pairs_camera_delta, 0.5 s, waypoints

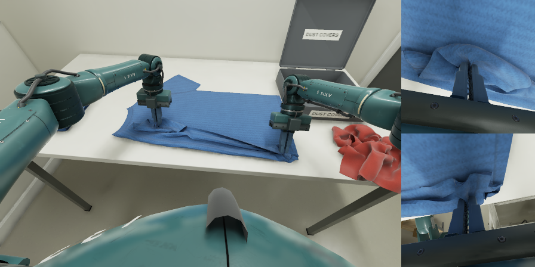R 281 52 602, -5 95 31, 100 7 -6, 4. L -166 -50 688, -3 80 60, 99 8 -6, 4. Base. Head 6 49. Camera 1323, 0 -66 -75

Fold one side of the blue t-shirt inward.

R: position x=+1 y=-5 z=-6 rotation rx=+2.4 ry=+0.4 rz=-0.3 grip=+1 | L: position x=+4 y=-10 z=-17 rotation rx=+0.5 ry=+0.0 rz=+0.0 grip=-4
